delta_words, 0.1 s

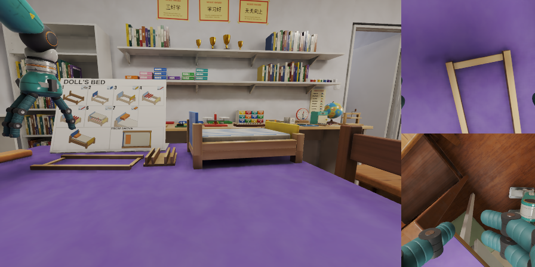R 400 -20 -24, 4 100 7, -56 8 -82, 25, tips 0 -22 145, 12 21 146, -12 21 147. L -435 53 464, -9 100 2, 25 0 97, 126, tips 0 74 145, 12 -73 147, -12 -72 147. Base. Head 34 9. Camera 945, 0 15 99, 100 0 0

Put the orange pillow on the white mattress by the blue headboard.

R right 0 close 1t500500500i500500500m500500500 L left 43 down 4 away 5 tipaway 1 ccw 2 tipleft 3t500500501i500500500m500500500 B500500500
